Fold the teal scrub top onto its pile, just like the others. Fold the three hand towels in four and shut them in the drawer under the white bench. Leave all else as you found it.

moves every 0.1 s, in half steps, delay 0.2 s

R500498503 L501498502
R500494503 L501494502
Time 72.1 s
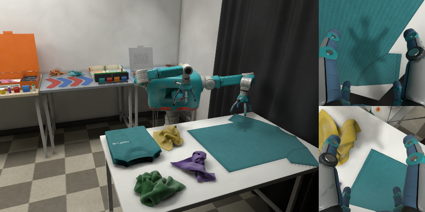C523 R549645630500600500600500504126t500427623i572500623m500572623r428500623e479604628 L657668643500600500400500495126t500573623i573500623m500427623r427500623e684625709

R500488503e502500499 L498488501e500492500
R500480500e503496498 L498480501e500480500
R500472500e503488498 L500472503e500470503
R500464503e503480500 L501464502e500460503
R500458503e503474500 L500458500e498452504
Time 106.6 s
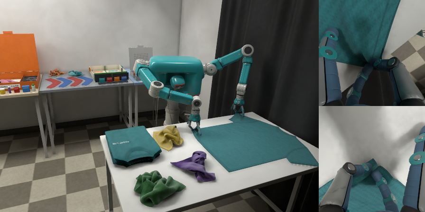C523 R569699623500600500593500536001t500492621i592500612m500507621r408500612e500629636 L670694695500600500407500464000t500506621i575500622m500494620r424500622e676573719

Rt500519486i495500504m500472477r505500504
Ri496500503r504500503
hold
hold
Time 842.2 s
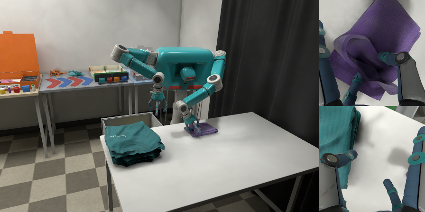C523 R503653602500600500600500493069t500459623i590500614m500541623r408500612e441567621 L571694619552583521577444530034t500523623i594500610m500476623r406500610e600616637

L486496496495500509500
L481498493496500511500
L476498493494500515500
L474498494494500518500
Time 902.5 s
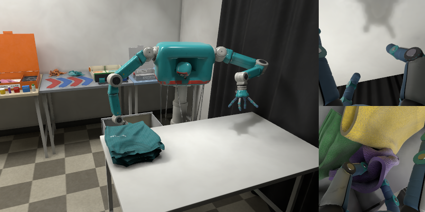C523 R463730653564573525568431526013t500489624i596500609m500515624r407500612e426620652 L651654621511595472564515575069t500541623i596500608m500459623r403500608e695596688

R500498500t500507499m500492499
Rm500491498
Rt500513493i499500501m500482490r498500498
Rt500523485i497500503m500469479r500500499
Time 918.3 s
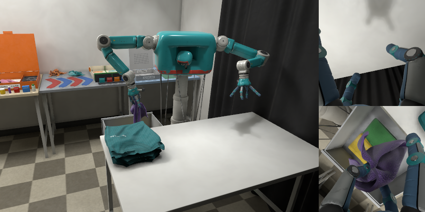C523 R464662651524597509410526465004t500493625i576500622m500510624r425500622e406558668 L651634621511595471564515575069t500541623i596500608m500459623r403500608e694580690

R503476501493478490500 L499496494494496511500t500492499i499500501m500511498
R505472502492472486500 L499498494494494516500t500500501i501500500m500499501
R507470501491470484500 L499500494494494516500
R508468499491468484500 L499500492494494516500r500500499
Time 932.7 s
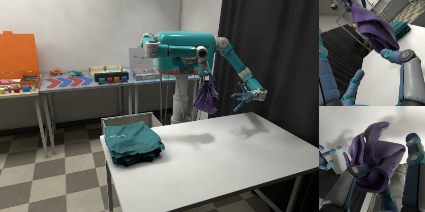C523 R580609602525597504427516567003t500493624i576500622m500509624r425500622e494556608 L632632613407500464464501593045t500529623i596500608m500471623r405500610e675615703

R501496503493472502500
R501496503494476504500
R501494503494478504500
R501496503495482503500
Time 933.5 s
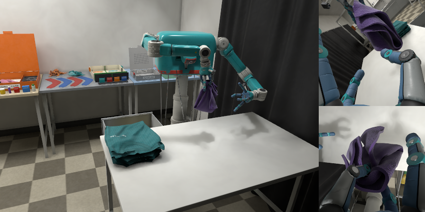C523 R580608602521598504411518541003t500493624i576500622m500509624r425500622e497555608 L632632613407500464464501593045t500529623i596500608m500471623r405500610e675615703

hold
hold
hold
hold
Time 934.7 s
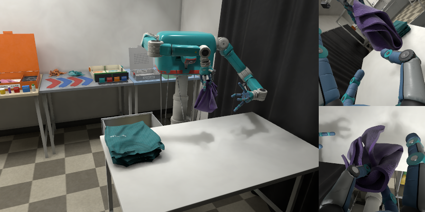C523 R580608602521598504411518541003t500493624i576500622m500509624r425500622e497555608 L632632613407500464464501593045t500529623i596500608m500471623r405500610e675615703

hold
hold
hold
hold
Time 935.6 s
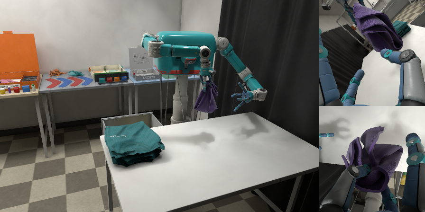C523 R581610601520598503411517541003t500493624i576500622m500509624r425500622e499555608 L632632613407500464464501593045t500529623i596500608m500471623r405500610e675615703

R506528481496504505500e520514504
R506532481496504505500
R506532483498504506500
R505534485498504506500
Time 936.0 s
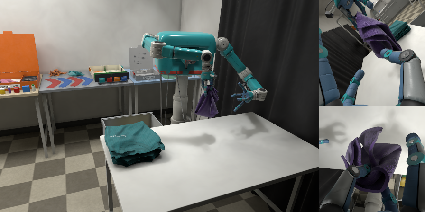C523 R582618596516599501412514545003t500493624i576500622m500509624r425500622e503558609 L632632613407500463463501593045t500529623i596500608m500471623r405500610e675615703

R505532485497504503500t500527480
R503534486497504503500
R502534488496504505500
R501536490496504505500
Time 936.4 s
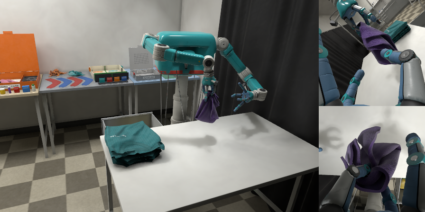C523 R583626592513599499413512547003t500493624i576500622m500509624r425500622e506562611 L632632613407500464464501593045t500529623i596500608m500471623r405500610e675615703

R503536492497506503500
R500536494497508503500
R500536494497508503500
R500536494497508503500
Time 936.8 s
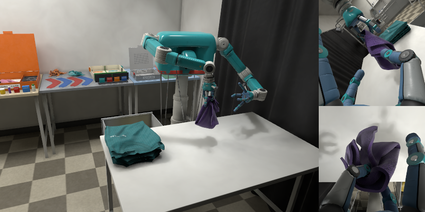C523 R583633591510599497415510551003t500493624i576500622m500509624r425500622e510566612 L632632613407500464464501593045t500529623i596500608m500471623r405500610e675615703

R501536496497510503500
R499536497497510503500
R499536497497510501500
R498536499497510501500
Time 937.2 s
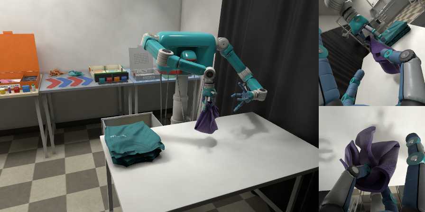C523 R583642589507600494418509557002t500493624i576500622m500509624r425500622e513571614 L632632613407500464464501593045t500529623i596500608m500471623r405500610e675615703

R497538503496510501500
R494534513494512498500e493512502
R491532520493512496500
R488530523493512496500
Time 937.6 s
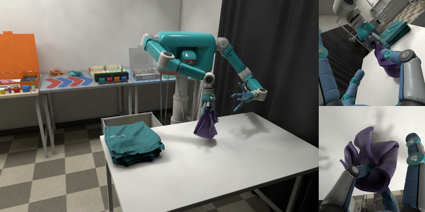C523 R582651590507599490424512564002t500493624i576500622m500509624r425500622e513575616 L632632613407500463464501593045t500529623i596500608m500471623r405500610e675615703

R489528526495512496500
R489526526495512496500
R489528528495510496500
R489526528494510494500
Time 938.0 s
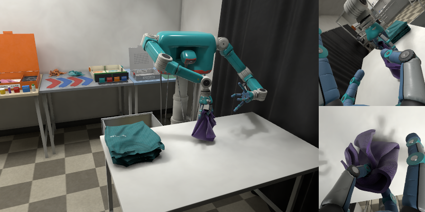C523 R580657594509599486429516569002t500493624i576500622m500509624r425500622e509578615 L632632613407500464464501593045t500529623i596500608m500471623r405500610e675615703

R491526528494510494500
R488526530494510494500
R490524530494510494500
R488526530494510494500
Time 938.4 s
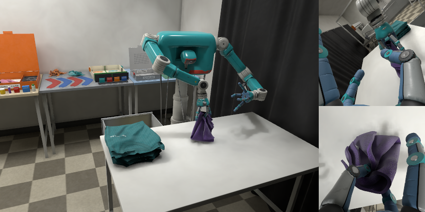C523 R578664600512597480435523573002t500493624i576500622m500509624r425500622e506582615 L632632613407500464464501593045t500529623i596500608m500471623r405500610e675615703

R491526528494510494500
R490526530496508494500
R490526530496508494500
R489526528496508494500
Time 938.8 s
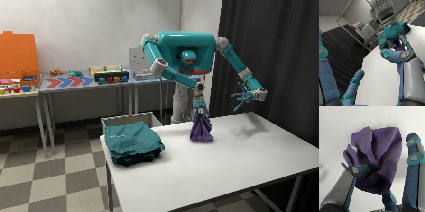C523 R576670606515596475441529576002t500493624i576500622m500509624r425500622e503586616 L632632613407500464464501593045t500529623i596500608m500471623r405500610e675615703

R489524528496508494500
R489522526496506494500
R492520523496504494500
R494516517497504497500
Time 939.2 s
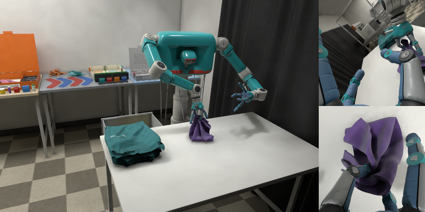C523 R574676612518594471447534578002t500493624i576500622m500509624r425500622e501592618 L632632613407500464464501593045t500529623i596500608m500471623r405500610e675615703

R496510511499504497500
R497504508
hold
hold
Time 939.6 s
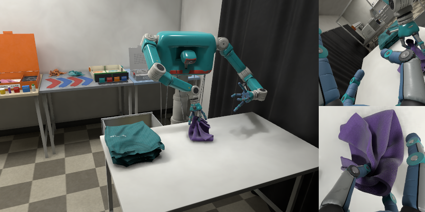C523 R573679614519593469449536578002t500493624i576500622m500509624r425500622e500594619 L632632613407500464464501593045t500529623i596500608m500471623r405500610e675615703

R500496500
hold
hold
hold
R500496500
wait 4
R498498506498502499500
R494500511
R492504516498502499500
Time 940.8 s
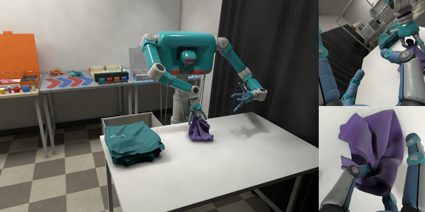C523 R573678614519593469450536578002t500493624i576500622m500509624r425500622e500594619 L632632613407500464464501593045t500529623i596500608m500471623r405500610e675615703

R491506520499504497500
R489508526497506497500
R486510529497506497500
R486512529497506497500
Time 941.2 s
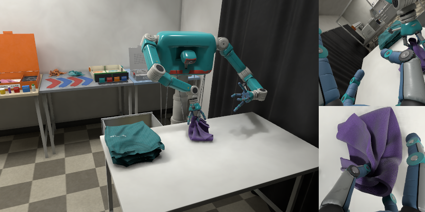C523 R571680618519592467452538579002t500493624i576500622m500509624r425500622e499597621 L632632613407500464464501593045t500529623i596500608m500471623r405500610e675615703

R486512529497506497500
R487512527497506497500
R489514528497506497500
R489516526494506498500
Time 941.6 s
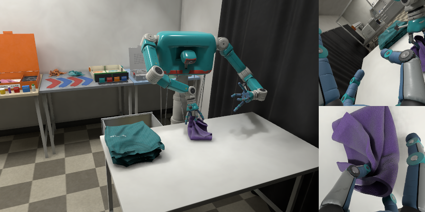C523 R568683623520591464456541580002t500493624i576500622m500509623r425500622e497601623 L632632613407500464464501593045t500529623i596500608m500471623r405500610e675615703

R489516528494506498500
R489516526497504497500
R489516526497504497500
R489516526496504499500
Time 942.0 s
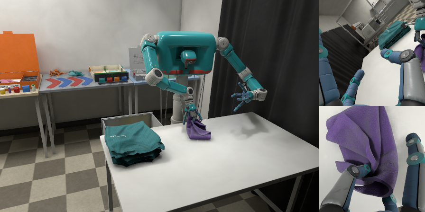C523 R565687629520589460460545580002t500493624i576500622m500509623r425500622e496606626 L632632613407500464464501593045t500529623i596500608m500471623r405500610e675615703

R489516526496506499500
R490514524497506497500
R491512520497504497500
R491508514
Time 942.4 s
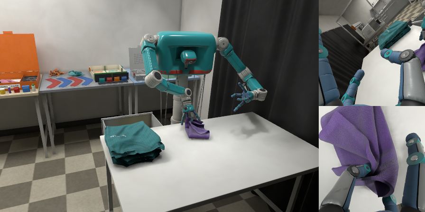C523 R563691634520588457464548580002t500493624i576500622m500509623r425500622e495610630 L632632613407500464464501593045t500529623i596500608m500471623r405500610e675615703

R494504511498502499500
hold
R499500504
hold
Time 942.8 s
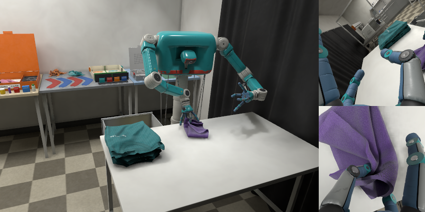C523 R562692637520587456465549580002t500493624i576500622m500509623r425500622e494612632 L632632613407500464464501593045t500529623i596500608m500471623r405500610e675615703

hold
R499496502
R499496504t500522484i504500498m500471478r496500498
R498496506t500505494i511500494m500489492r487500493
Rt500499498i517500489m500498498r483500490
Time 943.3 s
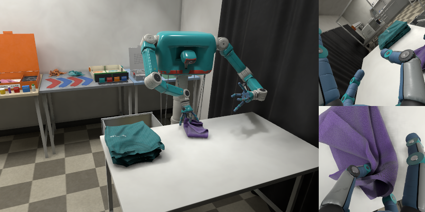C523 R562693637520587456465549580002t500493624i576500622m500509623r425500622e494612632 L632632613407500464464501593045t500529623i596500608m500471623r405500610e675615703

R498496506t500489499i515500490m500510500r485500490
R496496505t500494499i511500491m500505500r489500492
R496496505t500488499m500513500
R498498506t500487499m500514500
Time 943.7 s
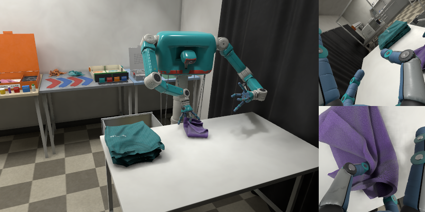C523 R561692638520587456465549580017t500484623i594500611m500514623r407500611e494612632 L632632613407500464464501593045t500529623i596500608m500471623r405500610e675615703

R497498509502500501500t500490500i503500497m500511500r499500499
R496498513504500501500t500495500i503500497m500506500
R492496518506500502500
R489496526509502503500r499500499
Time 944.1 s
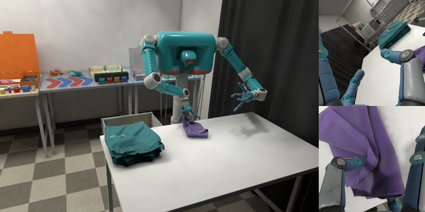C523 R561692639520588457465548581040t500473623i593500612m500526623r405500609e494613632 L632632613407500464464501593045t500529623i596500608m500471623r405500610e675615703

R485498531511502504500r498500498
R484496535511502504500
R486494535511504504500
R486490535513506504500t500496500m500505500
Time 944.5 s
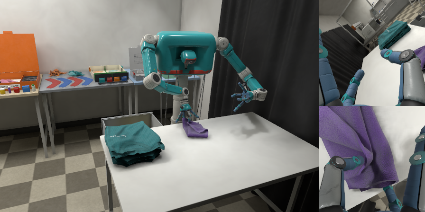C523 R558692646517591463465541584040t500473623i592500612m500527623r405500610e492613632 L632632613407500464464501593045t500529623i596500608m500471623r405500610e675615703

R486482529515508505500t500495500
R485472520516510503500
R486466510515512501500
R486462504511512499500
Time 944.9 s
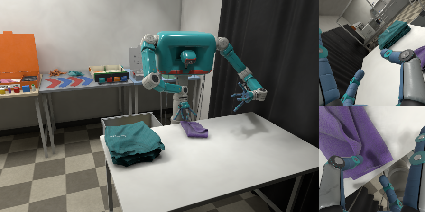C523 R555689652513595472469530590049t500469623i592500612m500531623r405500610e490613632 L632632613407500464464501593045t500529623i596500608m500471623r405500610e675615703

R485462499509512499500
R486462497509512499500
R483462494509512499500
R481464494509514497500
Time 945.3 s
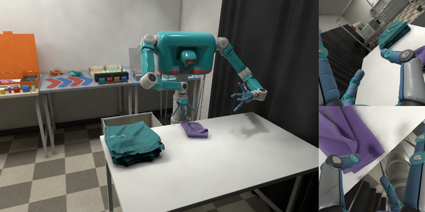C523 R552681652511597479478523595050t500468623i592500612m500532623r405500610e485611629 L632632613407500464464501593045t500529623i596500608m500471623r405500610e675615703

R479466493509520497500
R478468491508526496500
R477470488508528496500
R477470486508526496500
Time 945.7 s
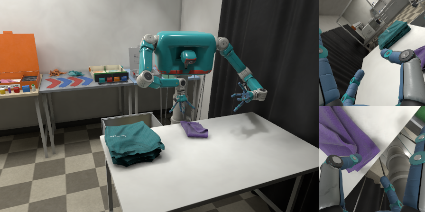C523 R548675651511598483489518598050t500468623i592500612m500532623r405500610e478609627 L632632613407500464464501593045t500529623i596500608m500471623r405500610e675615703

R476472484507524498500
R475474481505524497500
R475476481505524497500
R473478478506524496500
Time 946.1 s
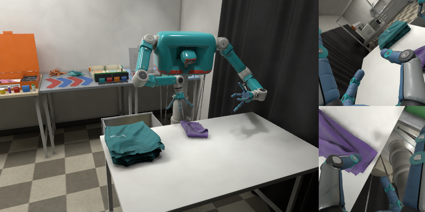C523 R543669647511598486509513599050t500468623i592500612m500532623r405500610e470607627 L632632613407500464464501593045t500529623i596500608m500471623r405500610e675615703

R474480477506522496500
R474480477505522497500
R475482475505520497500
R475484475505520497500
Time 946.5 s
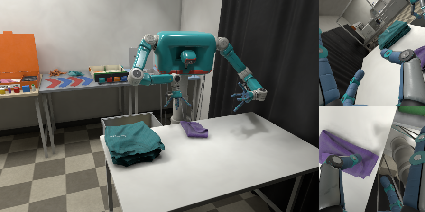C523 R537665643511599488526509596050t500468623i592500612m500532623r405500610e462604627 L632632613407500464464501593045t500529623i596500608m500471623r405500610e675615703

R475486475505520497500
R475486475505520497500
R473488472505520497500
R473490472505518497500
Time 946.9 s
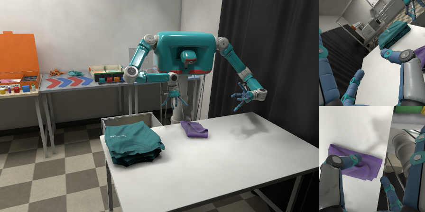C523 R532662637511599490541504591050t500468623i592500612m500532623r405500610e455601628 L632632613407500464464501593045t500529623i596500608m500471623r405500610e675615703

R477492475505516497500
R480494478503514497500
R484496484503510499500
R489496488503506499500
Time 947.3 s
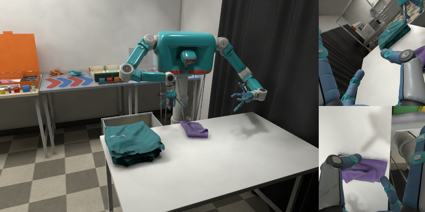C523 R526660631512599493552500585050t500468623i592500612m500532623r405500610e448598629 L632632613407500464464501593045t500529623i596500608m500471623r405500610e675615703

hold
R498496499500502500500
hold
hold
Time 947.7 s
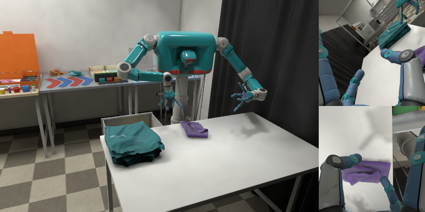C523 R524660629513599493556498583050t500468623i592500612m500532623r405500610e446597629 L632632613407500464464501593045t500529623i596500608m500471623r405500610e675615703

hold
hold
R499500502
hold
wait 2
